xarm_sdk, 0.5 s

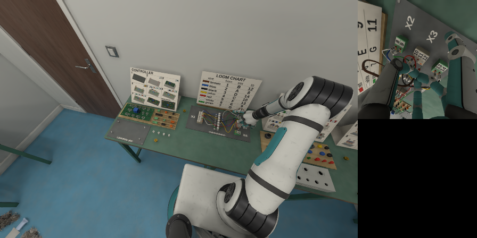R 627 -116 939, 21 25 -94, -89 46 -7, 1, tips 0 -9 132, 89 -29 145, 5 3 129, -5 8 135, -89 -29 145. Base. Camera 12 204 1760, 53 14 -83, 25 -97 0
arm.set_servo_cartesian([627.4, -115.7, 939.1, -175.5, 18.7, -116.0])
arm.set_gripper_position(3)
arm.move_thumb(0.0, -8.6, 132.3)
arm.move_index(89.3, -28.9, 144.8)
arm.move_middle(5.4, 3.3, 129.2)
arm.move_ring(-5.3, 8.4, 134.5)
arm.move_little(-89.3, -29.0, 145.3)
base.move(0.0, 0.0, 0.0)

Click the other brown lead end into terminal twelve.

arm.set_servo_cartesian([628.6, -113.1, 918.0, -175.3, 18.8, -116.0])
arm.set_gripper_position(0)
arm.move_thumb(0.0, 0.0, 125.2)
arm.move_index(89.4, -29.0, 144.7)
arm.move_middle(0.9, 2.1, 126.6)
arm.move_ring(1.6, -2.0, 125.2)
arm.move_little(-89.1, -29.1, 145.4)
base.move(0.0, -0.1, 0.0)
